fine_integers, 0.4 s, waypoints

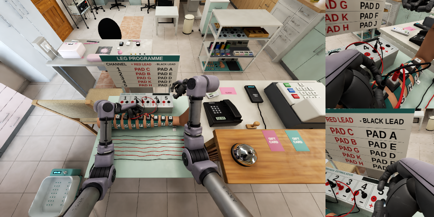R 617 -57 1070, -17 58 -79, 98 5 -17, 8, tips 15 30 108, 22 64 109, 5 43 74, -11 40 66, -27 38 59. L 527 140 960, -38 -58 -72, -89 45 11, 0, tips 14 -36 108, 22 -56 110, 5 -46 62, -12 -43 56, -28 -40 51. Base. Head 0 60. Camera 227 0 1579, 50 0 -87, 0 -100 0
61677,-5687,107029,-17957,-17932,-4170,821,1515,3015,10793,2239,6352,10924,500,4319,7429,-1130,4006,6620,-2705,3765,5943,52667,14026,95973,13073,-20346,3916,10,1378,-3597,10768,2171,-5649,10974,500,-4564,6211,-1176,-4273,5599,-2771,-4000,5106,0,0,0,16,10477

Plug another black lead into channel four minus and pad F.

62315,-6298,107014,-18357,-18243,-3894,835,1523,2961,10797,2193,6385,10915,500,4307,7434,-1140,4005,6544,-2731,3759,5952,52349,13933,95826,13064,-20294,3860,24,1624,-3503,10728,2222,-5803,10832,500,-4359,6927,-1174,-4109,6271,-2667,-3786,5728,3,3,1,46,10483
